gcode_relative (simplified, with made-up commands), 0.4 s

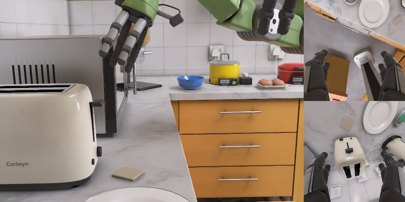R 609 -430 249, 42 -20 -89, 77 60 22, 126, tips 18 -74 147, 18 74 147, -18 74 147, -18 -74 147. L 635 -54 309, 0 -2 -100, -50 -86 2, 126, tips 18 74 147, 18 -74 147, -18 -74 147, -18 74 147. Camera 1114 65 310, -76 -61 -21, -63 78 -2

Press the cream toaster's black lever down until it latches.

T1 G91 G1 X0.0 Y1.0 Z0.5 A0.0 B0.0 C0.0 S117.1
T1 M100 (thumb) 0.0 17.0 7.0
T1 M100 (index) 0.0 -8.0 4.0
T1 M100 (middle) 0.0 -7.9 4.0
T1 M100 (ring) 0.0 7.9 4.0
T2 G91 G1 X0.0 Y0.1 Z0.0
